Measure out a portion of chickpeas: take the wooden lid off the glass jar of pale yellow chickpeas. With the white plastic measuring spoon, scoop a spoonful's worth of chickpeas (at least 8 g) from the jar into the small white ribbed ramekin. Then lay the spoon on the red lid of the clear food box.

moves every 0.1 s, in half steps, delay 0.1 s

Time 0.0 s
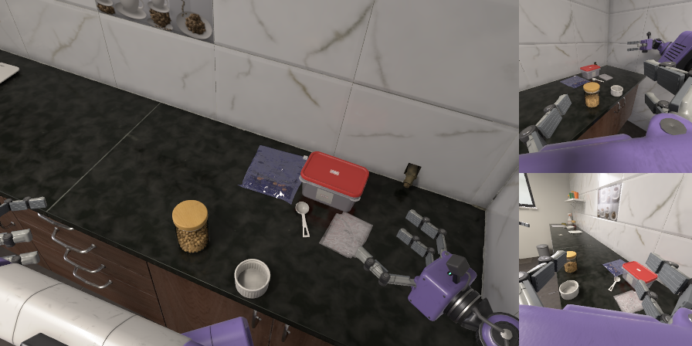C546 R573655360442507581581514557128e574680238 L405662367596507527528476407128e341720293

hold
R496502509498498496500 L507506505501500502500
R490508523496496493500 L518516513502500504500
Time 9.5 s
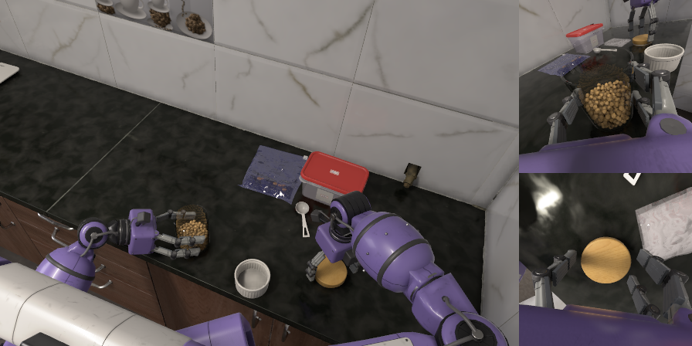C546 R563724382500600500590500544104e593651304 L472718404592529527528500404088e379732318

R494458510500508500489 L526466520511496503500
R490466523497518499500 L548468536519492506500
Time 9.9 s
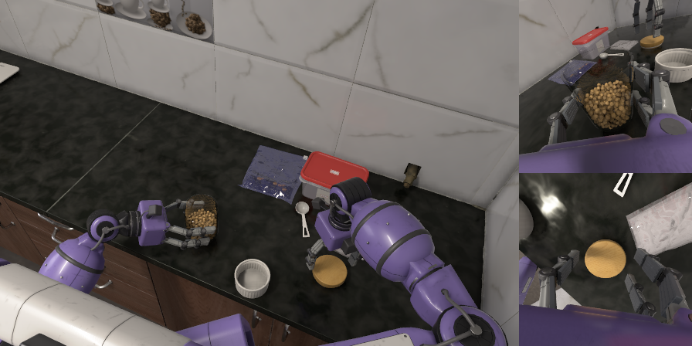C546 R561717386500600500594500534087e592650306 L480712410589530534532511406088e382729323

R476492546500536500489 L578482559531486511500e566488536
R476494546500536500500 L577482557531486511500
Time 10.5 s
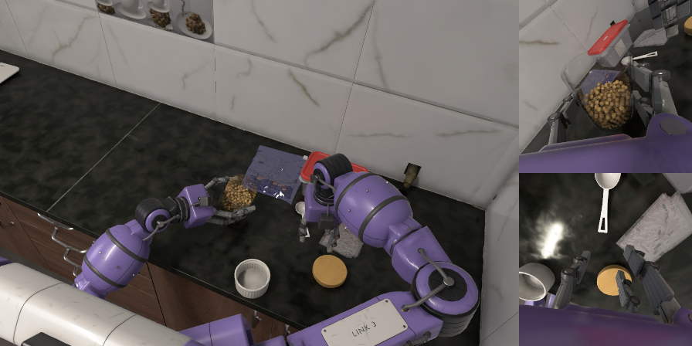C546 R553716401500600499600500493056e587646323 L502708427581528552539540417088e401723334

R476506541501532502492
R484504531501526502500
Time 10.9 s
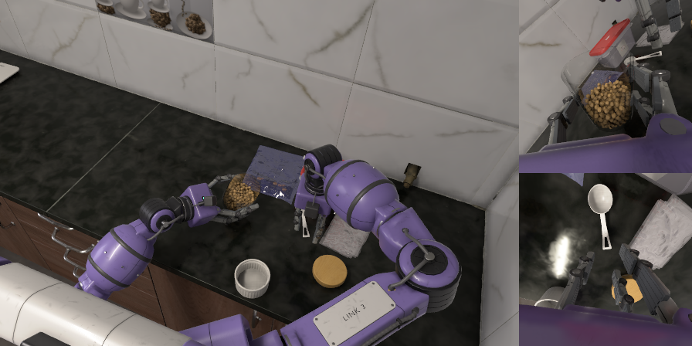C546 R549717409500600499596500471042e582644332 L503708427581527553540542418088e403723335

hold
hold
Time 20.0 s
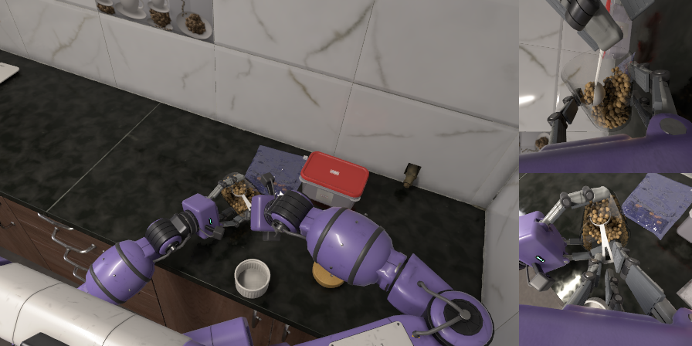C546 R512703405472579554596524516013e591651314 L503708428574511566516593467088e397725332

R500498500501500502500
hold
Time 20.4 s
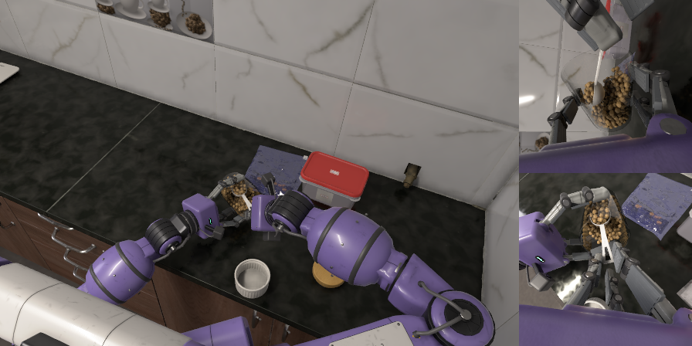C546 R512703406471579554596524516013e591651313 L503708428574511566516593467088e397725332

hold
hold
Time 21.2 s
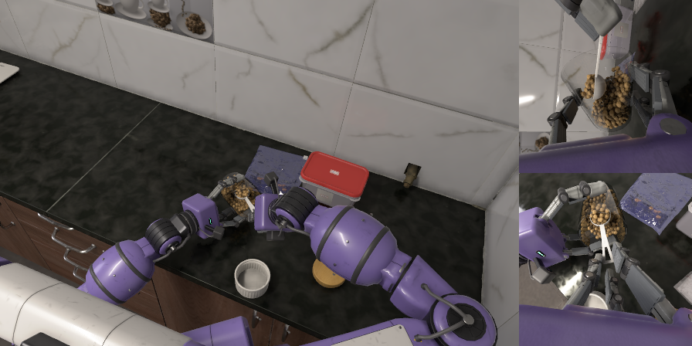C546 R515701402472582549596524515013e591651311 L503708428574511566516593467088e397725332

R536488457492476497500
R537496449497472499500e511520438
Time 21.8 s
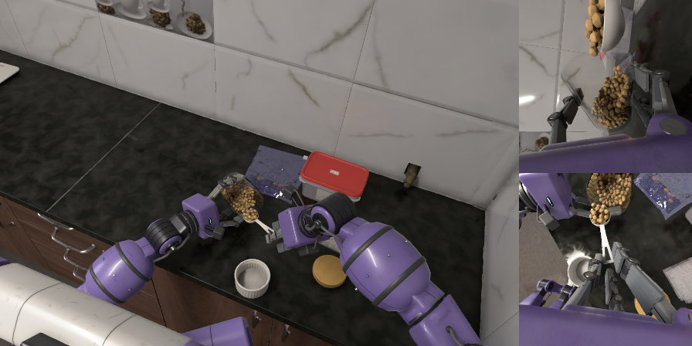C546 R526701386462586534588523540013e594658293 L503708428574511566516593467088e397725332

R526524433499464498500
R522526434499466498500
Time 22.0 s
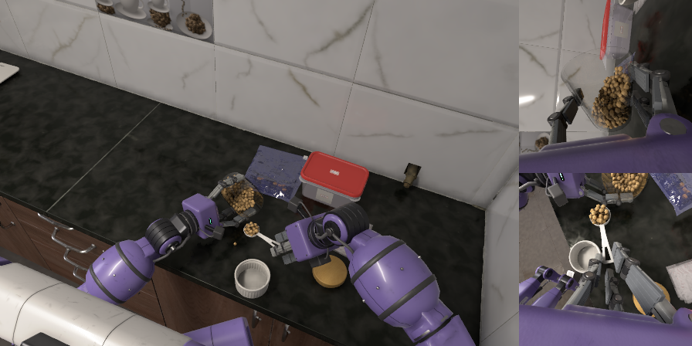C546 R529703378458586529582523552013e594662286 L503708428574511566516593467088e397725332

R521528440499468498500
R517522455499476498500e495510464
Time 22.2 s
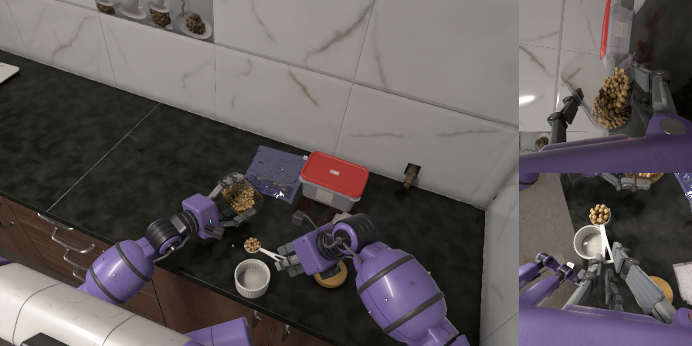C546 R532706371455586523575522562013e593666280 L503708428574511566516593467088e397725332

R510514472499484498500
R504506487
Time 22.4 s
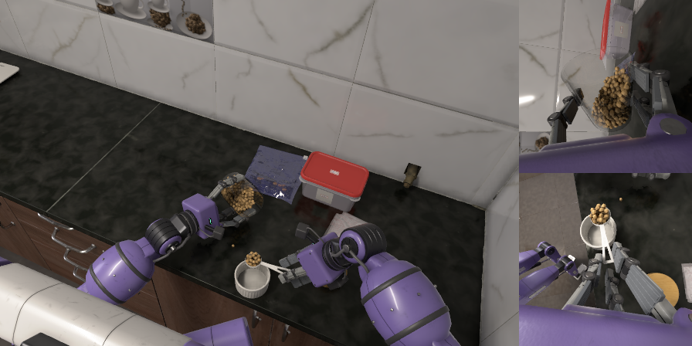C546 R534708366453586519569522569013e592668276 L503708428574511566516593467088e397725332

R500502496500498500500
hold
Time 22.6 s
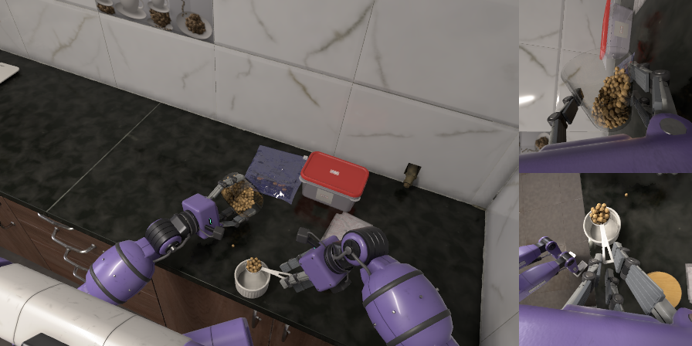C546 R534709364453587517566522571013e592668275 L503708428574511566516593467088e397725332

hold
R500498500
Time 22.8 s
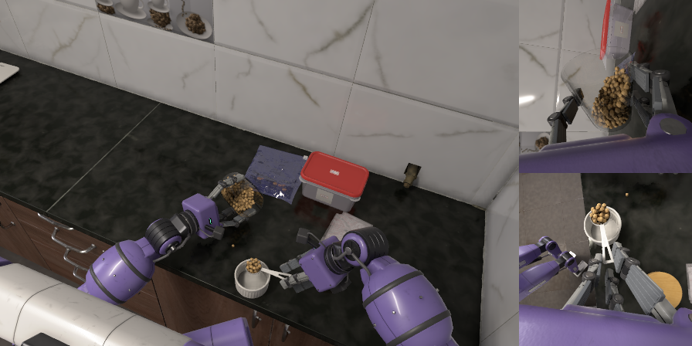C546 R534709364453587517566522572013e592668275 L503708428574511566516593467088e397725332

hold
R499498498495502498500
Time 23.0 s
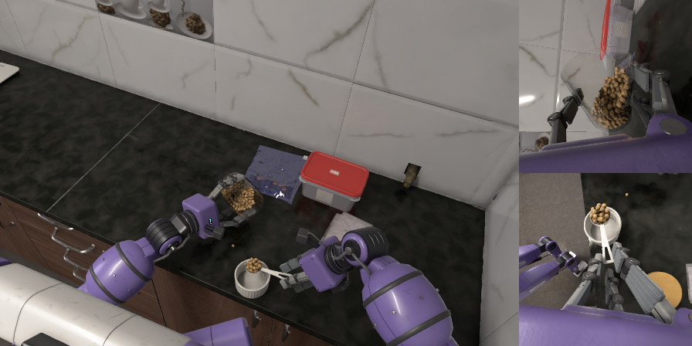C546 R534709364453587517566522572013e592668275 L503708428574511566516593467088e397725332

R498496496489506497500 L499498498500500500500
R495494494481512494500 L495498496495500498500
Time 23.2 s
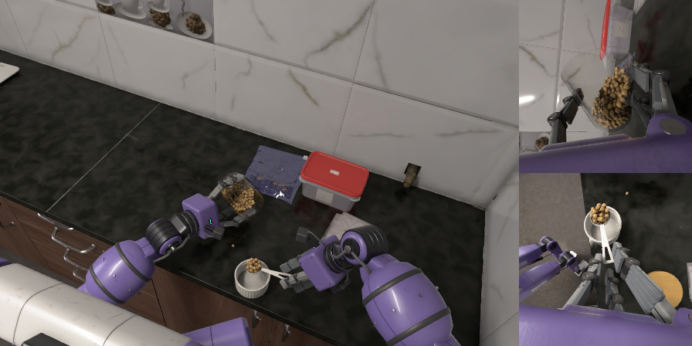C546 R534709364454587515567523570013e592667276 L503708428574511566516593467088e397725332

R493492490476516492500 L489498492489502497500
R492490488473518491500 L481498485482504491500
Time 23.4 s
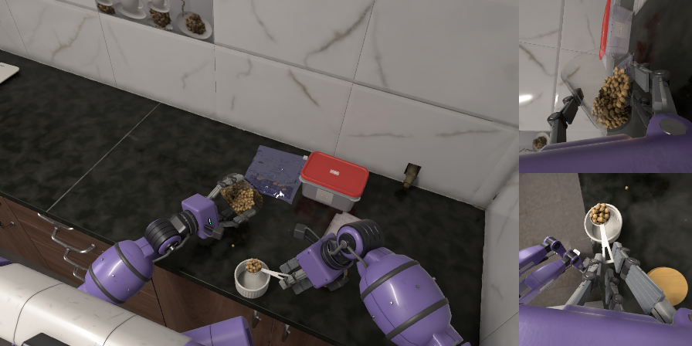C546 R533708363457590511572527565013e593664278 L502708427574512566517592464088e397725332

R492490488470520491500 L472500481476504488500
R491490491469520491500 L468498476471504488500
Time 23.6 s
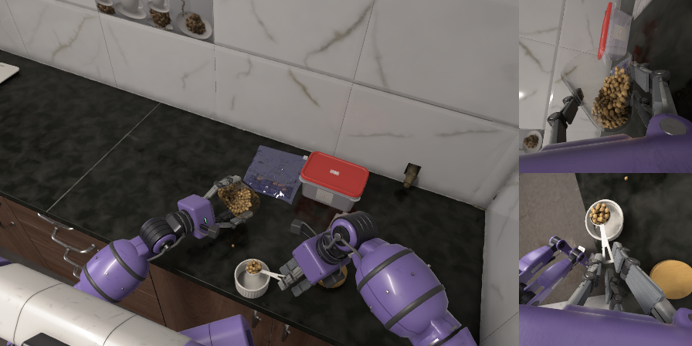C546 R533707362461592504577531556013e593659282 L500708425576515564520588456088e395725332

R490490494470518493500 L468500476469504489500
R488488495470518495500 L469500475469504487500
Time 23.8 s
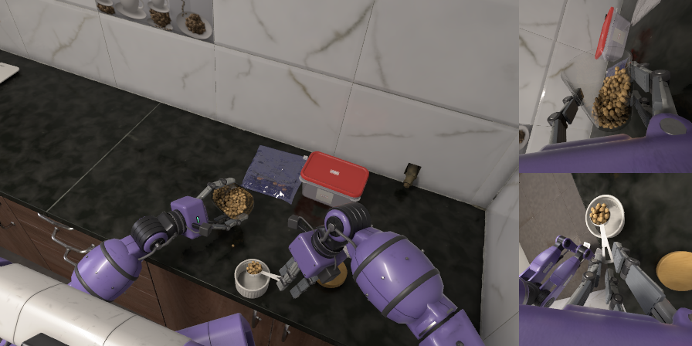C546 R532706361463593496582534546013e594654288 L496708423577519561523581446088e391725331

R489488497470518498500 L469500475469506487500
R491490496470518498500e495484547 L468498474469506487500
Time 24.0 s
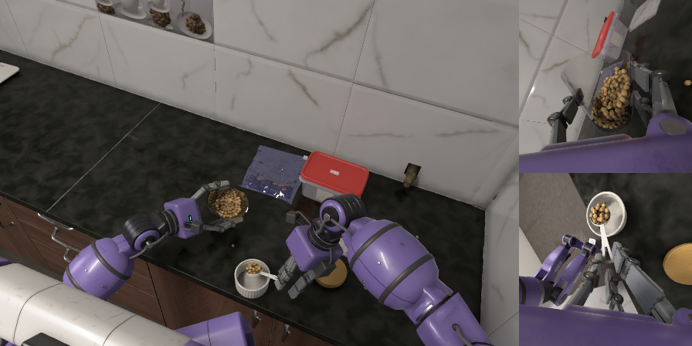C546 R530705361464593488585538536013e593651293 L493708420579522557526572436088e388725330

R492490497470520498500e496498545 L468498476467504488500
R491490500470520498500e495496543 L468500476467504488500
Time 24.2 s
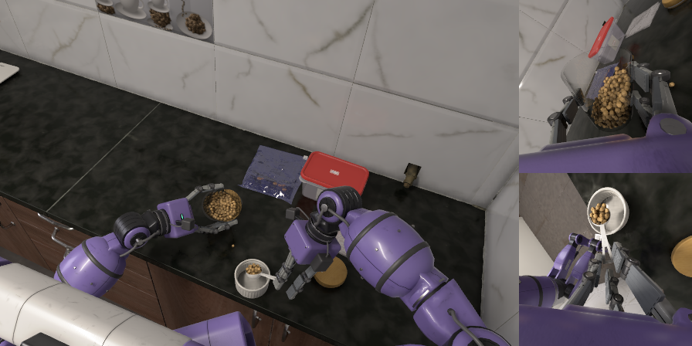C546 R529703360464591479588541525013e593649298 L489708417581525552528562427088e384724330

R492490502469520500500 L469504475469506487500
R490488503470520502500 L468506476469506487500
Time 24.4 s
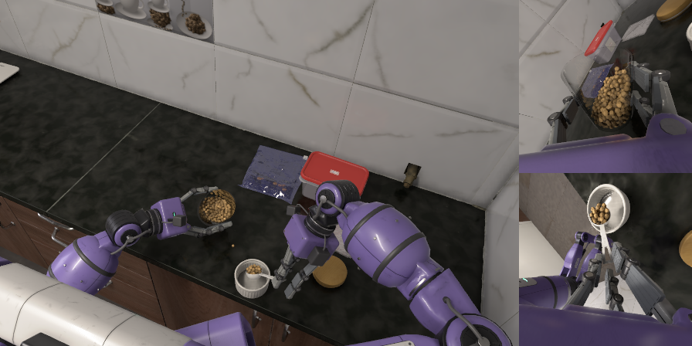C546 R529702360462588471590543513013e592648303 L486709414583528548529551419088e381723329

R490488503470518502500 L469510475469504487500
R493490504470518502500 L468512476469504487500
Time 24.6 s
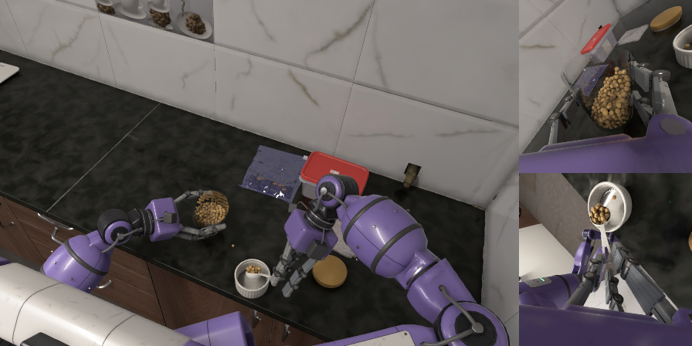C546 R527701361459584464590544501013e592647307 L482710412586529542530540413088e378723327

R494490505471520504500 L469514475469506487500
R496490505470520507500 L468514476469506487500
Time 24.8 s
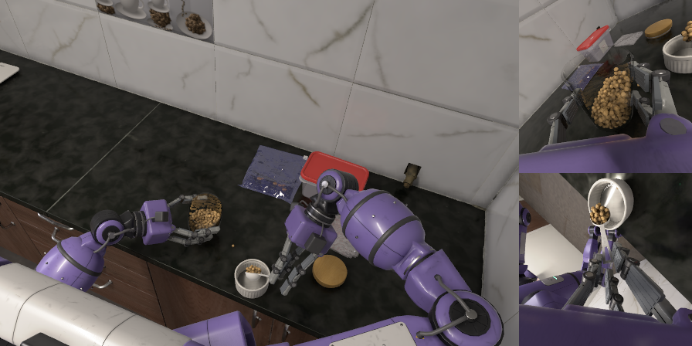C546 R527700361455579457589545489013e591646311 L479711409588530538530527409088e376724325

R496494506470520507500e496508522 L468514478469504487500
R496494506470520507500 L474516480474504489500
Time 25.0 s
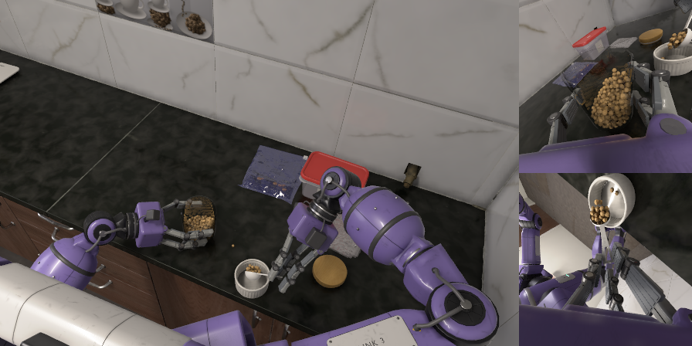C546 R526699362450572452586545477013e590645313 L475713407590530532529514405088e374725324

R497494508471520508500 L481518485480502492500
R499496507471520510500 L488520490487502496500
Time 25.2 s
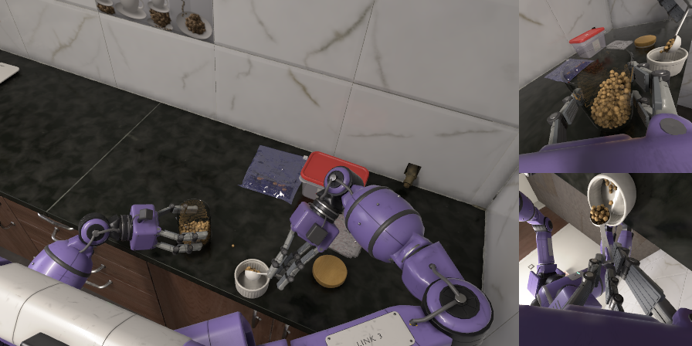C546 R526698363444565448583544465013e589646316 L473715405591529528528505404088e373726322

R499496507471520510500 L495518496
R501498506471520510500 L499514498
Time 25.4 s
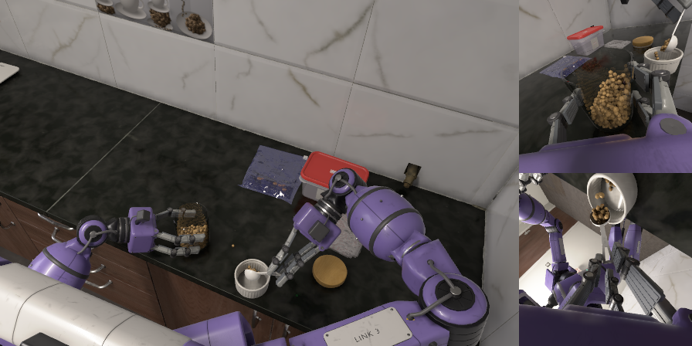C546 R526698364438557446578543454013e589646318 L471717404592529526528500404088e372727320

R502498508472520512500 L500510500
R502500508473520514500
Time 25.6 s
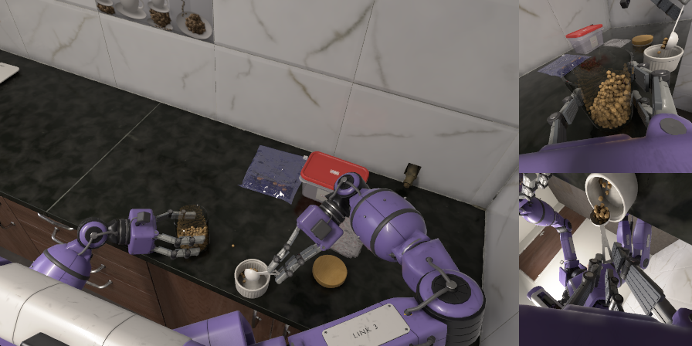C546 R526698365431548445572540444013e588645319 L472719404592529526527500404088e372727320

R504502507474520516500e499510507
R503502505474520516500e503518501
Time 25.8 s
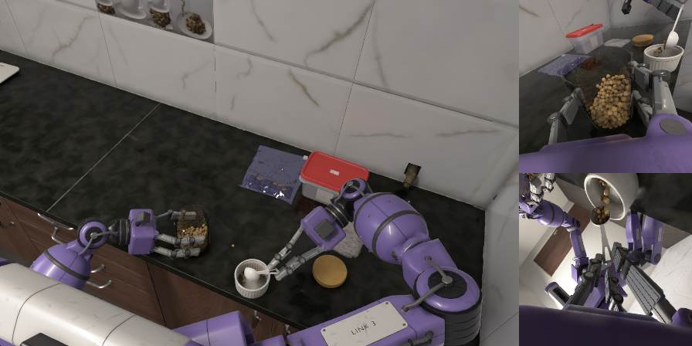C546 R526698365425538446566538435013e588645320 L472719404592529526528500404088e372727320

R505502504474520516500
R505504504475520517500
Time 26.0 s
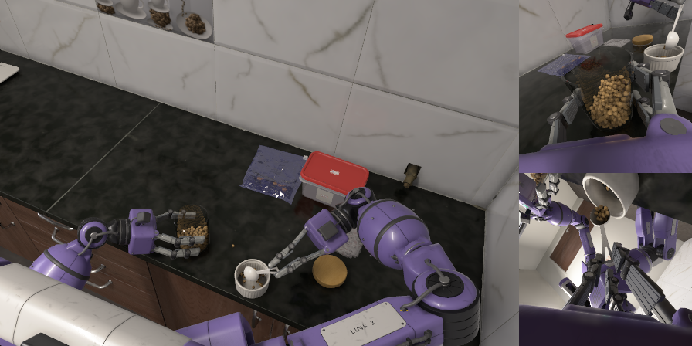C546 R527698366419528449558535426013e588647321 L472719404592529526528500404088e372728320

R506506504476520519500
R507506505476520519500
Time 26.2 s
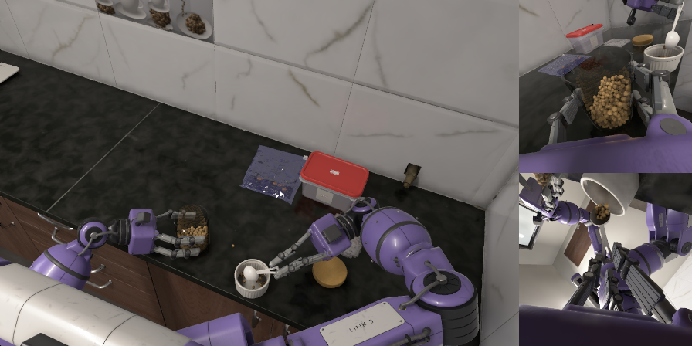C546 R527698366413517453550531419013e588648321 L472719404592529526528500404088e372728320

R507506505477518516500
R505504504484514513500
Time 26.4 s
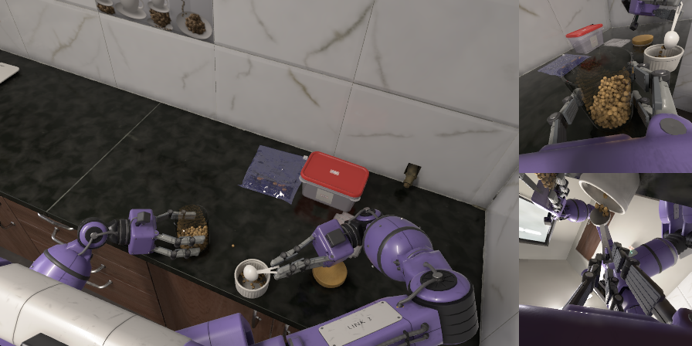C546 R528699367409507459541527413013e588649322 L472719404592529526528500404088e372728320

R503502501490508507500
R502502499495504503500
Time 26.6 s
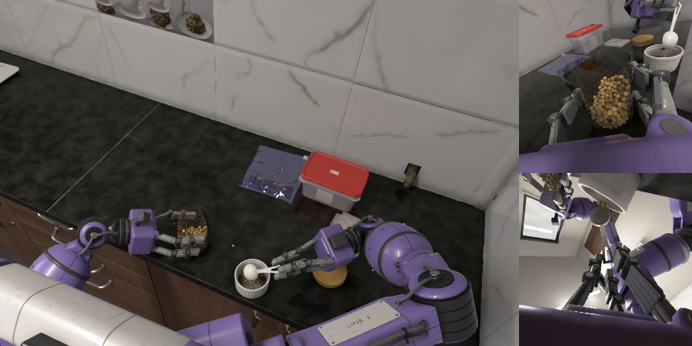C546 R529700368407501463536524410013e588649322 L472719404592529526528500404088e372728320

hold
hold
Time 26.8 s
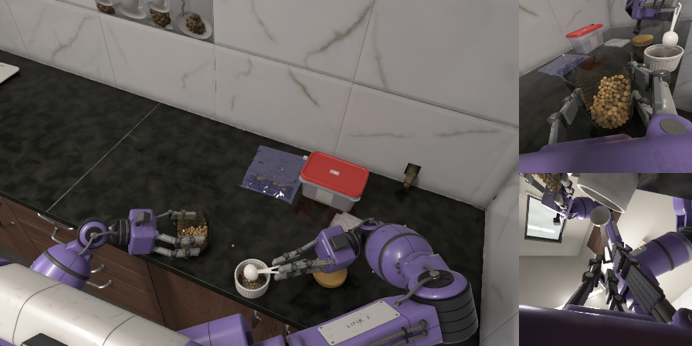C546 R529700367407500464535522409013e588649322 L472719404592529526528500404088e372728320

hold
hold
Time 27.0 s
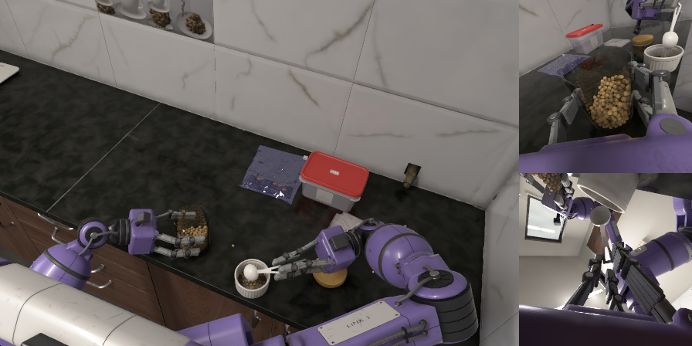C546 R529700367407500464535522409013e588649322 L472719404592529526528500404088e372728320

R505486509504500498500 L500502500500500500540
R512472519506500495500 L500504500
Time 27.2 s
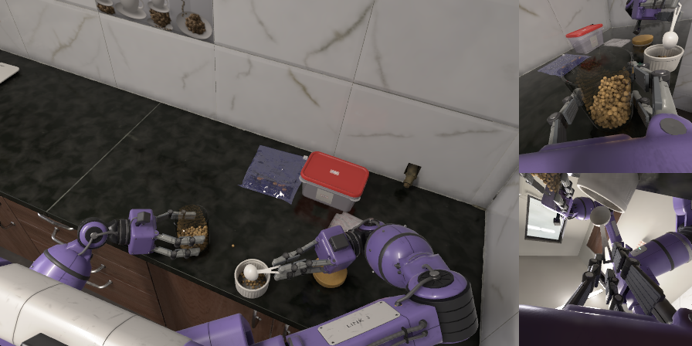C546 R529699368407500464535523409013e588649322 L472719404592529526528500404088e372728320

R520458530511500487500
R525450539515500481500
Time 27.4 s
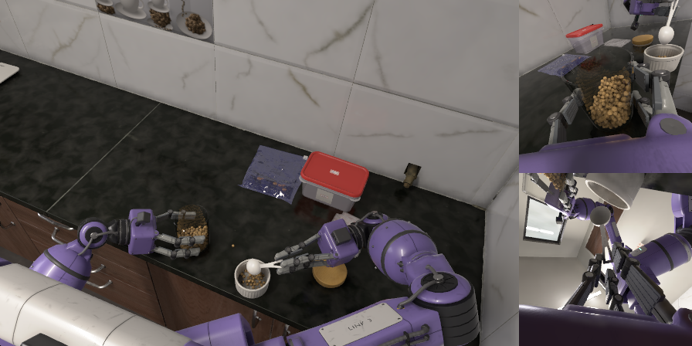C546 R531696370407504464536524410013e588649321 L472719404592529526528500404088e372728320

R524456542519500477500
R522464538523500475500
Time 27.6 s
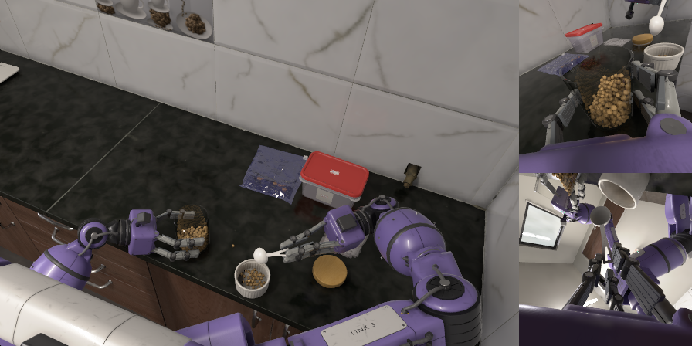C546 R533690375408515465538527412013e589648319 L471719404592529526528500404104e372728320

R518470536523500475500
R518474536523502475500
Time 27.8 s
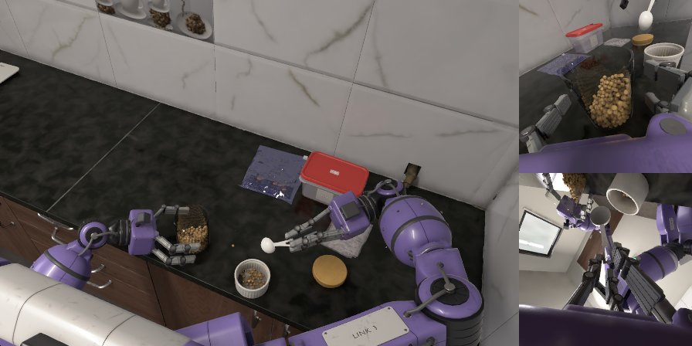C546 R536686379410527466541531414013e589648318 L471719404592529526528500404128e372728320

R518476536525502474500
R518474536525500474500 L499498498
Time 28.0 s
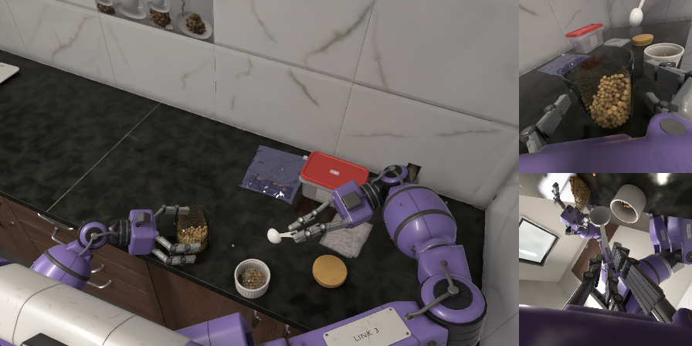C546 R538684383413539470544534417013e589647318 L472719404592529526528500404128e372728320

R517474534525500474500e496486506 L492494497
R518476536525500474500 L482490496
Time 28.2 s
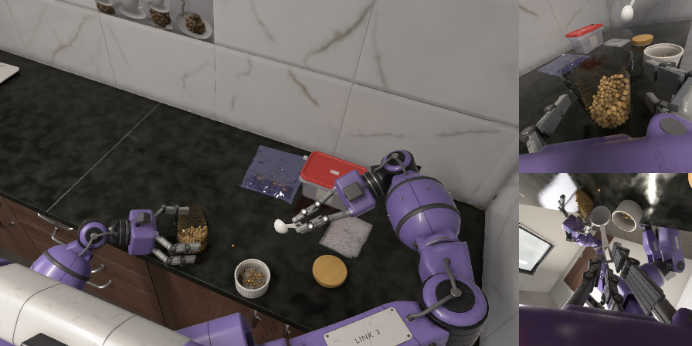C546 R540681387418550474548537420013e589646318 L471719404592529526528500404128e372728320

R518482536525502474500 L466484491
R518486536524502472500 L452476486
